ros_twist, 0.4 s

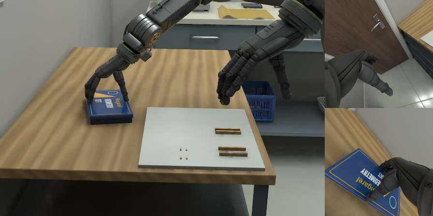R 644 -234 35, 1 0 -100, 100 7 1, 81, tips 12 -8 104, 17 86 105, 3 87 104, -10 88 102, -24 86 87. L 435 366 236, 0 0 -100, -100 0 0, 81, tips 13 10 103, 18 -89 104, 3 -90 105, -11 -90 102, -24 -88 86. Base. Camera 673 1121 486, -12 -94 -33, -99 12 2

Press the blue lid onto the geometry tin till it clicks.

right_twist: {linear: {x: -0.001, y: -0.001, z: -0.017}, angular: {x: 0.00, y: 0.00, z: 0.00}}
right_gripper: {position: 0.080}
right_thumb: {thumb_x: 0.000, thumb_y: 0.000, thumb_z: 0.000}
right_index: {index_x: 0.000, index_y: 0.000, index_z: 0.000}
right_middle: {middle_x: 0.002, middle_y: 0.002, middle_z: 0.000}
right_ring: {ring_x: 0.000, ring_y: 0.000, ring_z: 0.000}
right_little: {little_x: 0.000, little_y: 0.000, little_z: 0.000}
left_twist: {linear: {x: -0.001, y: 0.001, z: 0.000}, angular: {x: 0.00, y: 0.00, z: 0.00}}
left_gripper: {position: 0.081}
left_thumb: {thumb_x: 0.000, thumb_y: 0.000, thumb_z: 0.000}
left_index: {index_x: 0.000, index_y: 0.000, index_z: 0.000}
left_middle: {middle_x: 0.000, middle_y: 0.000, middle_z: 0.000}
left_ring: {ring_x: 0.000, ring_y: 0.000, ring_z: 0.000}
left_little: {little_x: 0.000, little_y: 0.000, little_z: 0.000}
cmd_vel: {linear: {x: 0.000, y: 0.000}, angular: {z: 0.000}}
